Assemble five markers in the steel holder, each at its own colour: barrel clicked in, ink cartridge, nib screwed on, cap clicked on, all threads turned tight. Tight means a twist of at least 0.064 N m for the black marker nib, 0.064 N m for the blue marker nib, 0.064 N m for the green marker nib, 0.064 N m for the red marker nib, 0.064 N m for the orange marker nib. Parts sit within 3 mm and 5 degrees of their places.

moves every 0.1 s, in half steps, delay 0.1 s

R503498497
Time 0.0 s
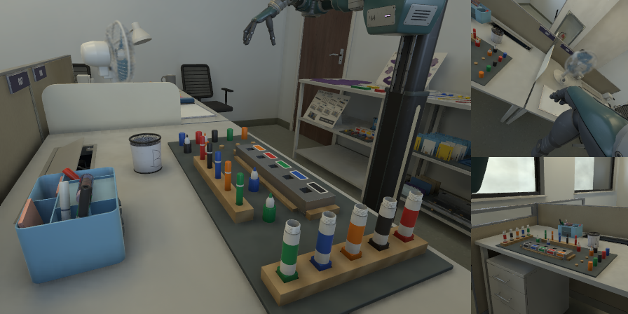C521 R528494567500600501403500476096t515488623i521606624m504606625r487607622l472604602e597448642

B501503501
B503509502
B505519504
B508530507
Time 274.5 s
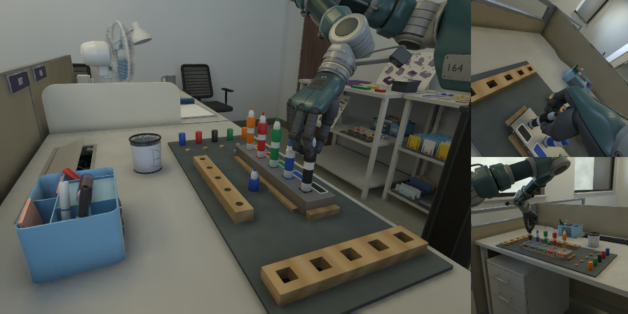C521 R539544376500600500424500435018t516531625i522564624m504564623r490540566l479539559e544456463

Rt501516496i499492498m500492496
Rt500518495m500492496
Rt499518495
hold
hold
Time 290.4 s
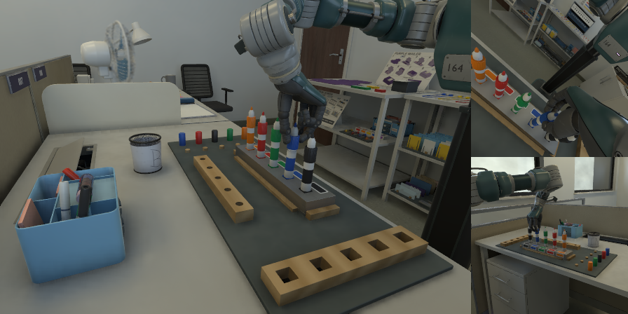C521 R532543391496600501591504541015t513533625i523563624m503564623r490540566l479539559e541473446

R506502503500618500500
R504502501500618500500e507496595
R504504501499620499500
R504504501499620499500
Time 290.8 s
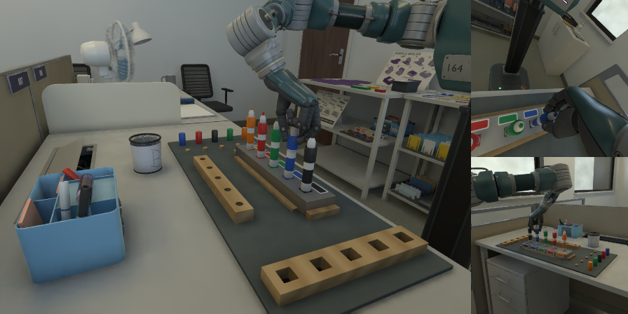C521 R532543391497600504591505459015t513533625i523563624m503564623r490540566l479539559e541474464

R506504500499616499500e525472588
R506504500499600501500
R504502499497580500500
R504502499499546499500
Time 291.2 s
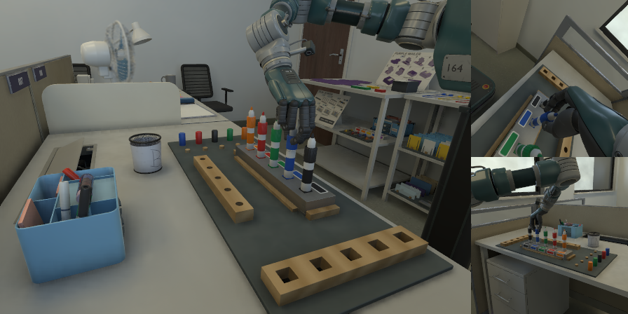C521 R533543392500600505538504408015t513533625i523563624m503564623r490540566l479539559e545468481

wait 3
Rt500508498i500497499m500496499
Rt500499500i500499500m500499500
Ri500501500m500501500
Rt500499500i500502500m500502500
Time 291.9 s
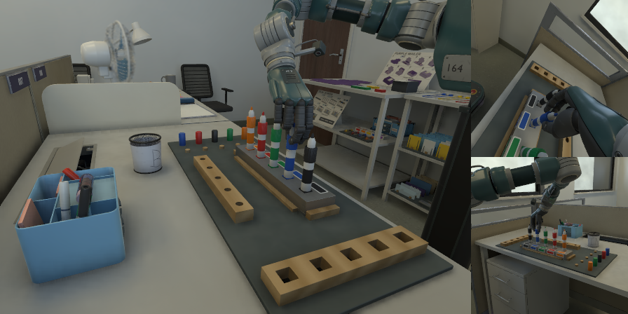C521 R533543391502600504526503403016t513532626i523563624m503564623r490540566l479539559e547465483

Rt500499500i500503500m500503500
Rt500498500i500503500m500503500
Rt501490499i500508501m501509501
Rt502491499m502507502
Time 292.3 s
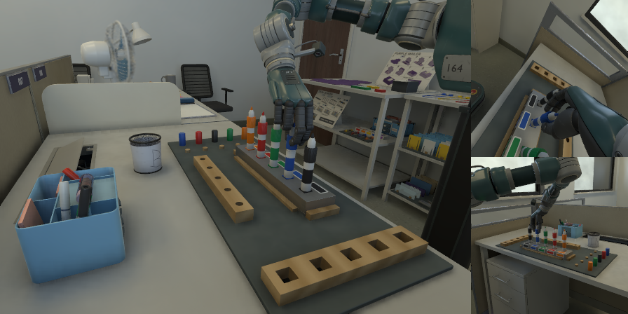C521 R533544391502600504526503403021t513530626i523566624m503567623r490540566l479539559e547465483

Rt502494499i501504501
Ri501499500m502500501
R501500499500486500500m501498500
R501500499500460500500m501496500
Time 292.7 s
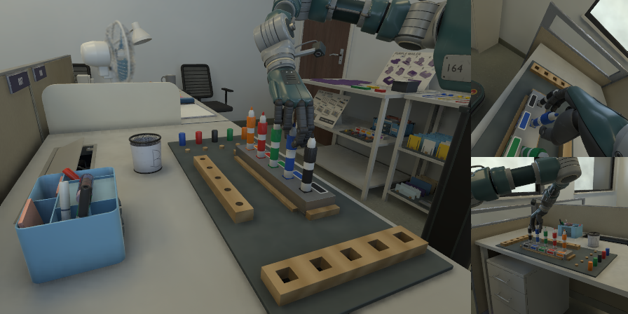C521 R533544391502600504526503403036t515522625i524572625m505574625r490540566l479539559e547465483

R501500499500428500500
R501498499500402500500
R500498497500388500500
R501498496499382499500
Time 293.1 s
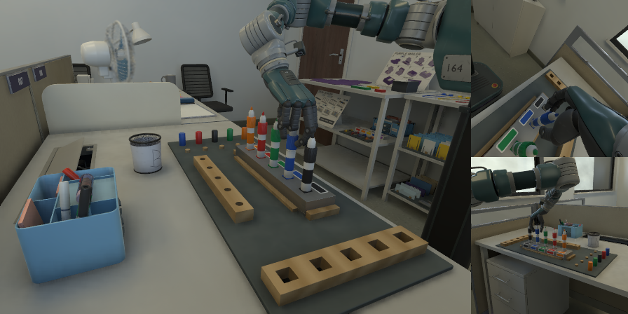C521 R533544392500600504566504425033t515522625i524571625m506570625r490540566l479539559e543472476

R501498496499382499500t500501500e486512398
R503500497500382500500
R501498496501382501500
R500498497501382501500
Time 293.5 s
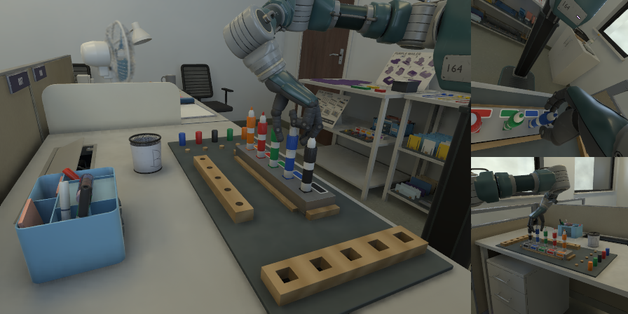C521 R532544391498600501600502500033t515523625i524571625m506570625r490540566l479539559e540475457

R501498496501382501500e509482427
R501500496501382501500e513464434
R503498497503382500500
R503498497503382500500m500501500e511466469
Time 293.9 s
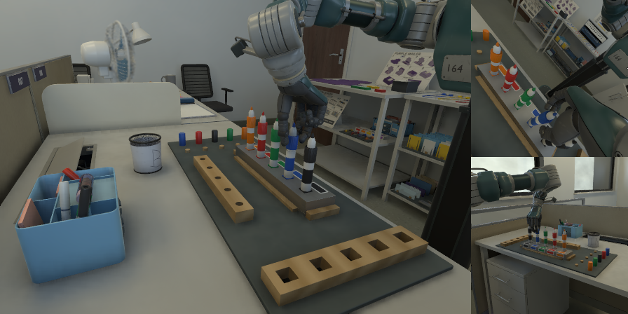C521 R532544390498600499566502575032t515523625i524571625m506570625r490540566l479539559e542471442

R503500497501382501500
R503498497501382501500
R504498499503384500500
R504498499503384500500
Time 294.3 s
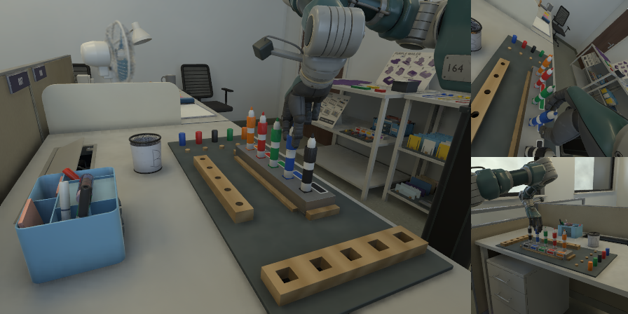C521 R532544390499600498487502599033t515523625i524571625m506571625r490540566l479539559e543465439

R504500499503384500500
R504500499501384501500
R504498501501384501500
R504498501500384500500
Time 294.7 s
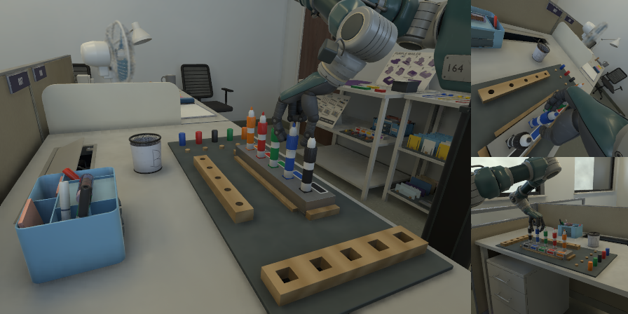C521 R532544390501600499418501557033t515523625i524571625m506571625r490540566l479539559e544459448

R504498501500382500500
R503498503501382501500
R503498503501394501500
R501498501500412500500e515520589
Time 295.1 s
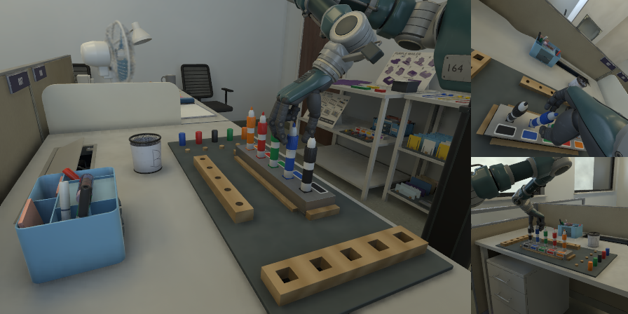C521 R533543390501600500403501475033t515523625i524571625m506571625r490540566l479539559e545457469

R500498500499440501500
R497500500499472501500e505518534
hold
R501500499
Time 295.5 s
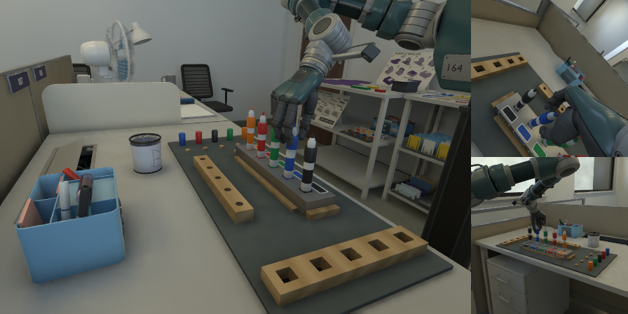C521 R533543391500600500424500435033t515523625i524571625m506571625r490540566l479539559e547460481

hold
Rt500507501i498497501m498496501
Rt500510500i498493498m498492497
Rt501510499i499492498m498492497
